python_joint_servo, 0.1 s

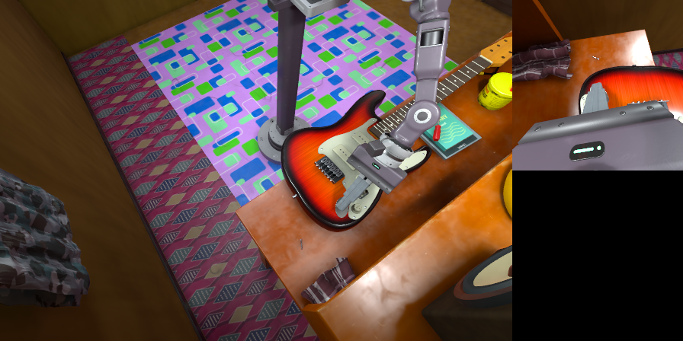R joints 1 80 -21 57 -29 35 96, 680 -274 72, 15 -61 -78, -97 -25 0, 0. Camera 796 -532 695, -43 16 -89, 46 89 -6
arm.servo_j([0.013, 1.402, -0.371, 1.000, -0.506, 0.602, 1.679])
arm.gripper.move(0.000)

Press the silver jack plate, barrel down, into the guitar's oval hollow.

arm.servo_j([-0.022, 1.330, -0.386, 1.078, -0.491, 0.602, 1.672])
arm.gripper.move(0.040)
